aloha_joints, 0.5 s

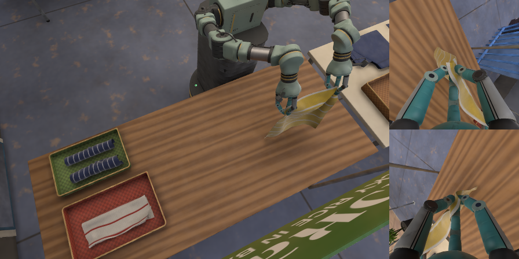R joints 117 17 -94 55 119 -99 -111, 711 -149 350, 53 -1 -85, -85 0 -53, 0, tips 0 -6 148, 6 7 148, -4 7 148. L joints 121 11 -108 52 -106 90 13, 714 103 348, 53 0 -85, 85 0 53, 0, tips 0 9 148, 6 -5 149, -4 -5 147. Torso joints 257. Base. Camera 933 -688 1203, -34 16 -93, 42 91 1
[2.120, 0.184, -1.880, 0.903, -1.846, 1.564, 0.235, 0.00, 0.000, 0.009, 0.148, 0.006, -0.005, 0.149, -0.004, -0.005, 0.147, 2.039, 0.296, -1.648, 0.967, 2.074, -1.729, -1.929, 0.00, 0.000, -0.006, 0.148, 0.006, 0.007, 0.148, -0.004, 0.007, 0.148, 0.257, 0.000, 0.000, 0.000]

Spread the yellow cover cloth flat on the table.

[2.103, 0.328, -1.886, 1.298, -1.914, 1.505, 0.507, 0.15, 0.000, -0.013, 0.136, -0.020, 0.012, 0.129, 0.018, 0.010, 0.129, 2.025, 0.436, -1.729, 1.330, 2.053, -1.659, -1.736, 0.15, 0.000, 0.014, 0.135, -0.017, -0.010, 0.130, 0.018, -0.010, 0.129, 0.257, 0.000, 0.000, 0.000]
